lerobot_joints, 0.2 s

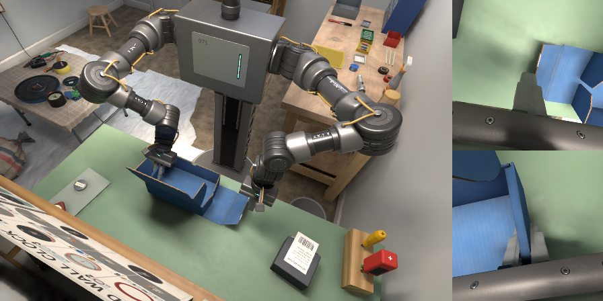R joints 92 3 -128 118 -69 -42 27, 473 -111 36, 50 -2 -87, 0 -100 3, 9. L joints 104 44 -117 118 -64 -6 -19, 487 286 128, 14 -6 -99, -2 -100 6, 0. Torso joints 768. Base. Camera 879 313 922, -58 -20 -79, -39 92 5
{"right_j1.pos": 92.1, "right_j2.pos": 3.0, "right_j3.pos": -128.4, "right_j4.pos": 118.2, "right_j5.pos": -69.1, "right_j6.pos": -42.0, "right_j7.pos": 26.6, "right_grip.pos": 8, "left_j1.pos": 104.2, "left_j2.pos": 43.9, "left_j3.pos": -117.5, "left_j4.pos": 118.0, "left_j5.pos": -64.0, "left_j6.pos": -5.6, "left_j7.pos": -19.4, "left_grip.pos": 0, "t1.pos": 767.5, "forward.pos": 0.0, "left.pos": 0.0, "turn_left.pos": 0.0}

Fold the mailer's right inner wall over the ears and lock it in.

{"right_j1.pos": 91.9, "right_j2.pos": 2.2, "right_j3.pos": -128.9, "right_j4.pos": 117.7, "right_j5.pos": -69.9, "right_j6.pos": -42.1, "right_j7.pos": 27.0, "right_grip.pos": 6, "left_j1.pos": 97.2, "left_j2.pos": 45.4, "left_j3.pos": -119.0, "left_j4.pos": 114.2, "left_j5.pos": -56.7, "left_j6.pos": -9.6, "left_j7.pos": -25.4, "left_grip.pos": 0, "t1.pos": 769.1, "forward.pos": 0.0, "left.pos": 0.0, "turn_left.pos": 0.0}
